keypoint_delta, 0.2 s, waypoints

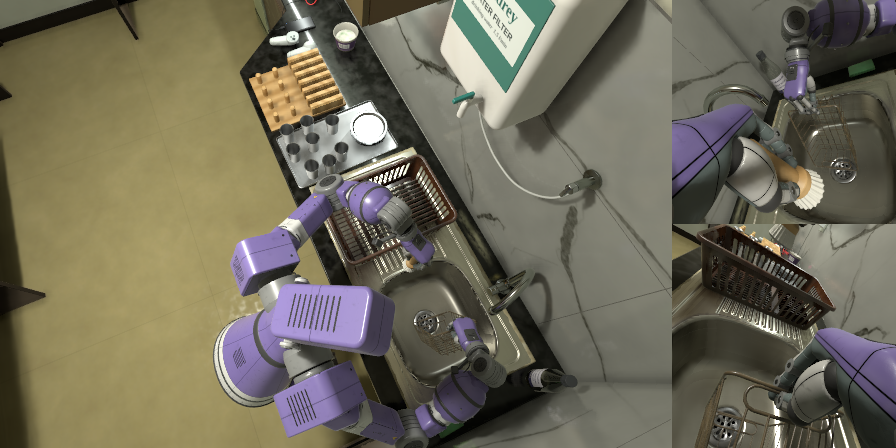R 341 1337 136, -8 99 10, -9 -11 99, 0, tips 16 47 121, 24 50 125, 6 44 121, -10 41 57. L 206 1180 324, 0 100 0, -82 0 57, 13, tips 15 -31 124, 25 -59 125, 6 -60 125, -10 -44 56. Base. Camera 2293, -2 94 35, 100 2 0

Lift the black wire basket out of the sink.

R471423517518500517525497517t503522488i494483491m499491495r500502499 L499500500512500491490500507t502482494i497510496m500508496r500500500 B500501500
